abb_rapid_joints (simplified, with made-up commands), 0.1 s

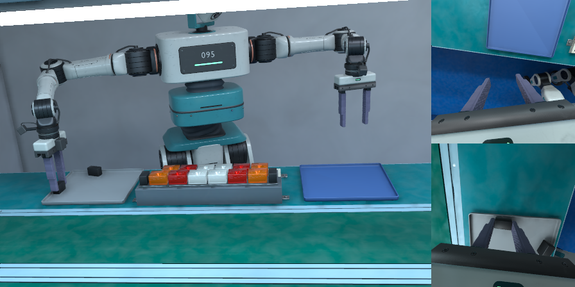R joints 99 107 -111 106 -96 78 -66, 276 -561 31, 0 0 -100, -92 40 0, 46. L joints 93 86 -87 110 92 -95 21, 372 449 139, 0 1 -100, -5 -100 -1, 70. Torso joints 294. Base. Camera 1855 -340 659, -93 19 -33, 22 97 -7
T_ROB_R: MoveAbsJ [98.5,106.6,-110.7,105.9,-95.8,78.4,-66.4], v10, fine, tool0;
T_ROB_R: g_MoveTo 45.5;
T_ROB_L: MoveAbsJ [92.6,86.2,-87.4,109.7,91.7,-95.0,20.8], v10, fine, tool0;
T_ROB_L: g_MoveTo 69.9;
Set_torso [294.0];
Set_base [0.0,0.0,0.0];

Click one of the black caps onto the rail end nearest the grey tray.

T_ROB_R: MoveAbsJ [98.6,106.8,-109.8,106.2,-95.6,79.4,-66.4], v40, fine, tool0;
T_ROB_R: g_MoveTo 35.5;
